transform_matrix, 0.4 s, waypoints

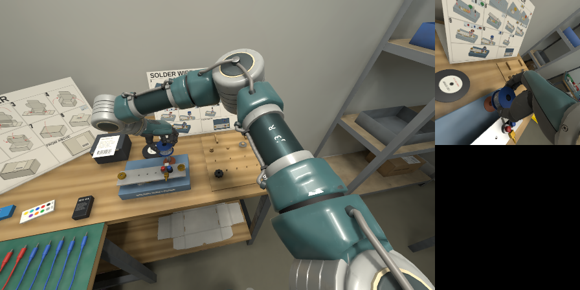R 593 -106 128, -3 -5 -100, 24 -97 4, 39, tips 17 18 124, 24 73 125, 5 72 125, -10 43 56, -22 42 51. Base. Head -31 44. Camera 125 -45 553, 61 -37 -70, -52 -86 0
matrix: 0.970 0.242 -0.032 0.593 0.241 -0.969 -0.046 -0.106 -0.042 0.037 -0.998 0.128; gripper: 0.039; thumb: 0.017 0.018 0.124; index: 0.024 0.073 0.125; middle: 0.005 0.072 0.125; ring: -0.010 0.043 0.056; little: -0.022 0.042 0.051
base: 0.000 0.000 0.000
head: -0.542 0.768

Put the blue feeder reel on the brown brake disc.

matrix: 0.970 0.242 -0.032 0.593 0.241 -0.970 -0.046 -0.106 -0.042 0.037 -0.998 0.122; gripper: 0.025; thumb: 0.017 0.037 0.120; index: 0.023 0.062 0.123; middle: 0.006 0.063 0.122; little: -0.021 0.041 0.052
head: -0.541 0.769
